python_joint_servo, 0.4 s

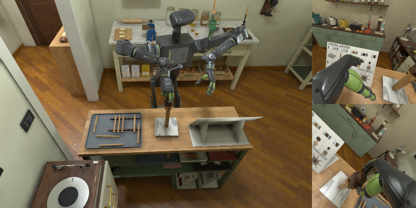R joints 135 46 -122 109 87 -64 63, 509 -205 1155, 0 0 -100, 100 -2 0, 49, tips 15 14 125, 24 79 125, 7 79 125, -10 40 66, -21 39 59. L joints -44 141 53 130 55 -46 143, 465 54 1141, 21 -62 -76, -95 -31 -1, 96, tips 15 12 123, 21 -106 124, 4 -106 125, -13 -107 122, -28 -104 102. Torso joints 456. Base. Camera 1326 -527 1999, -67 19 -72, 26 97 2
right.servo_j([2.365, 0.808, -2.134, 1.903, 1.511, -1.123, 1.098])
right.gripper.move(0.049)
right.move_thumb(0.015, 0.014, 0.125)
right.move_index(0.024, 0.079, 0.125)
right.move_middle(0.007, 0.079, 0.125)
right.move_ring(-0.010, 0.040, 0.066)
right.move_little(-0.021, 0.039, 0.059)
left.servo_j([-0.766, 2.453, 0.920, 2.270, 0.952, -0.795, 2.487])
left.gripper.move(0.096)
left.move_thumb(0.015, 0.012, 0.123)
left.move_index(0.021, -0.106, 0.124)
left.move_middle(0.004, -0.106, 0.125)
left.move_ring(-0.013, -0.107, 0.122)
left.move_little(-0.028, -0.104, 0.102)
torso.move(0.456)
base.move(0.000, 0.000, 0.000)

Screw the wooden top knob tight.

right.servo_j([2.083, 0.961, -1.818, 1.731, 1.852, -1.054, 0.055])
right.move_thumb(0.016, 0.014, 0.125)
right.move_little(-0.022, 0.039, 0.059)
left.servo_j([-0.765, 2.454, 0.920, 2.269, 0.954, -0.795, 2.486])
